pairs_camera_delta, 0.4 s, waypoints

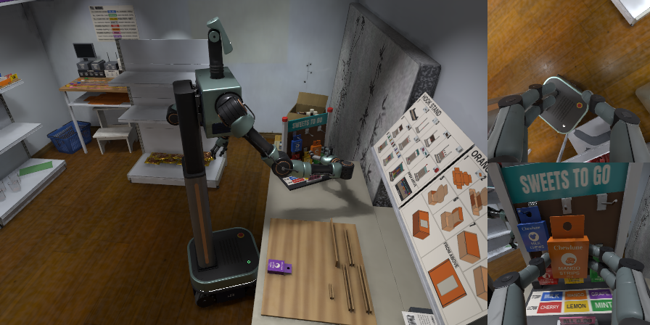R 386 -59 1664, -39 -41 83, 92 -20 33, 50, tips 0 -33 145, 12 34 146, -12 34 147. L -168 -45 2012, -33 76 57, 69 -22 69, 39, tips 0 29 146, 12 -28 146, -12 -28 147. Base. Camera 1878, -3 -84 -55

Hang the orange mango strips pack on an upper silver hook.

R: position x=-1 y=-12 z=+4 rotation rx=+2.3 ry=-0.3 rz=-2.5 grip=-15 thumb thumb_x=+0 thumb_y=+17 thumb_z=-4 index index_x=+0 index_y=-14 index_z=-3 middle middle_x=+0 middle_y=-14 middle_z=-3 | L: position x=+0 y=+0 z=+0 grip=+1 index index_x=+0 index_y=+0 index_z=+0 middle middle_x=+0 middle_y=+0 middle_z=+0 | base forward=+0 left=+0 turn_left=+0.0
